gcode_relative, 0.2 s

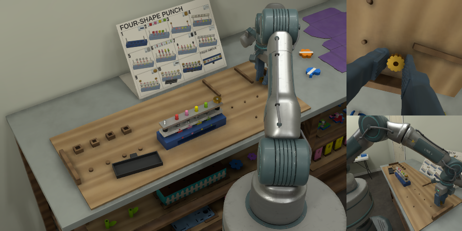R 526 -490 28, 1 0 -100, 99 -14 1, 28. Base. Camera -482 761 1174, 60 -47 -65, -64 -77 -4

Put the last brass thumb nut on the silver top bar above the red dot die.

G91 G1 X-0.3 Y0.9 Z33.4 A-0.2 B0.1 C0.5 S0.0
